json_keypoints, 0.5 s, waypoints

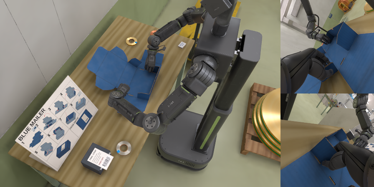R 384 -88 25, 9 7 -99, -24 97 5, 0, tips 13 34 104, 18 44 106, 3 43 104, -10 35 101, -23 40 92. L 474 161 61, 23 -33 -92, 25 93 -27, 14, tips 13 -28 103, 18 -54 105, 3 -55 105, -11 -56 102, -24 -58 92. Base. Camera 114 932 1328, 18 -52 -83, -94 -33 1
{"right": {"points": [373.4, -97.2, 143.9, 386.1, -97.9, 24.2, 381.2, -78.6, 25.2], "thumb": [13.2, 33.7, 104.2], "index": [18.5, 43.7, 105.8], "middle": [3.4, 42.9, 103.8], "ring": [-9.6, 35.3, 100.6], "little": [-23.4, 40.1, 92.0]}, "left": {"points": [445.9, 200.9, 170.6, 477.9, 177.2, 56.1, 469.2, 145.4, 65.4], "thumb": [13.3, -27.7, 103.2], "index": [17.7, -53.9, 104.7], "middle": [3.3, -55.3, 104.8], "ring": [-10.9, -56.4, 102.3], "little": [-23.6, -58.1, 92.0]}, "base": [0.0, 0.0, 0.000]}

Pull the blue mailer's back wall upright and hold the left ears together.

{"right": {"points": [372.5, -97.4, 141.4, 385.7, -98.1, 21.7, 380.9, -78.7, 22.8], "thumb": [12.2, 56.6, 93.2], "index": [15.7, 27.8, 98.8], "middle": [4.3, 32.2, 97.0], "ring": [-9.2, 34.7, 100.7], "little": [-23.2, 40.5, 92.0]}, "left": {"points": [446.7, 199.2, 173.4, 478.5, 174.3, 59.5, 471.2, 147.4, 67.0], "thumb": [12.6, -28.7, 104.4], "index": [17.7, -50.5, 105.3], "middle": [3.3, -49.8, 105.5], "ring": [-10.9, -50.4, 102.3], "little": [-22.6, -51.3, 92.1]}, "base": [-0.1, 0.2, 0.000]}
